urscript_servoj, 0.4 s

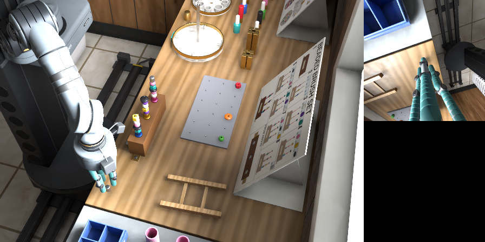R joints 76 -38 44 89 -14 55 13, 429 -409 42, 0 0 -100, -92 -40 0, 24. Torso joints 671. Base. Camera 838 -956 1122, -19 59 -78, 96 29 -2
servoj([1.3195, -0.6545, 0.7648, 1.5585, -0.2457, 0.9557, 0.2355])
rq_move(208)
set_torso([0.671])
set_base([0.000, 0.000, 0.0000])

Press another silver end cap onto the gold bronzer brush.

servoj([1.3198, -0.6581, 0.7672, 1.5643, -0.2429, 0.9452, 0.2417])
